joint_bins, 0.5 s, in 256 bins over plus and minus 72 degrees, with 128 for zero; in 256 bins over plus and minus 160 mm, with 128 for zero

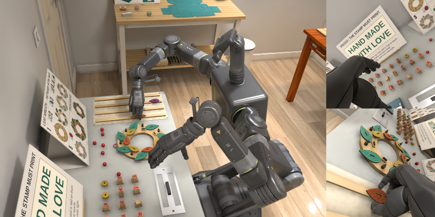R joints 104 60 -99 108 115 -53 -42, 458 -178 840, 1 2 -100, 16 99 2, 20, tips 15 23 125, 15 71 125, 6 43 74, -10 40 66, -21 39 59. L joints 119 76 -62 109 89 -101 32, 425 384 1109, 2 0 -100, -100 0 -2, 96, tips 15 12 123, 21 -106 124, 4 -106 125, -13 -107 122, -28 -104 102. Torso joints 183. Base. Camera 597 1098 1898, -16 -77 -62, -98 17 3

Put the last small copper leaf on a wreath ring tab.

128 128 128 128 128 128 128 0 128 130 127 128 126 128 128 128 126 128 128 126 128 128 126 128 128 128 128 128 128 128 255 128 128 128 128 128 128 128 128 128 128 128 128 128 128 128 128 128 128 128
